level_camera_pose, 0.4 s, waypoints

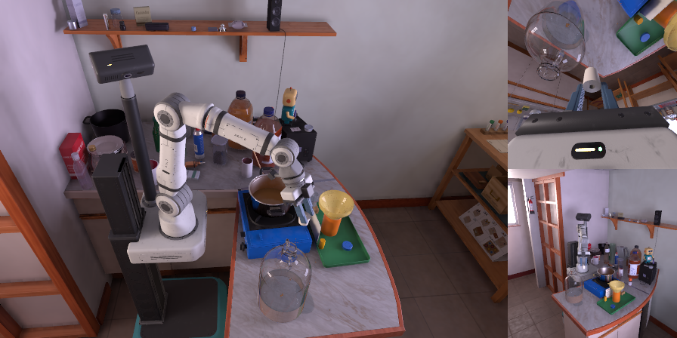R 195 756 695, 37 89 -28, 59 0 81, 32. Base. Camera 2037, 2 63 77, 100 -4 0
R549689424537589472559500581032 B500500500

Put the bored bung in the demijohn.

R541689412538588472558501581001
